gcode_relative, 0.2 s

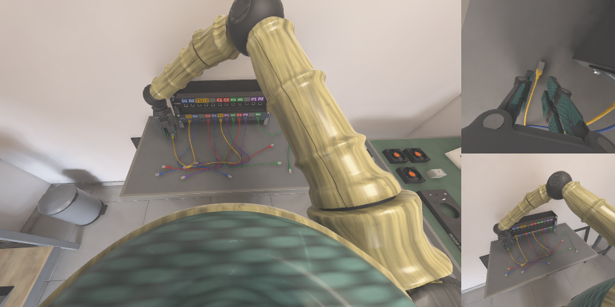R 719 276 47, 1 0 -100, 26 -97 0, 27. Base. Head -3 54. Camera 124 -3 672, 59 -3 -81, -5 -100 0

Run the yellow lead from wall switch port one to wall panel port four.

G91 G1 X-0.7 Y1.2 Z-8.5 A0.0 B0.0 C0.0 S19.6
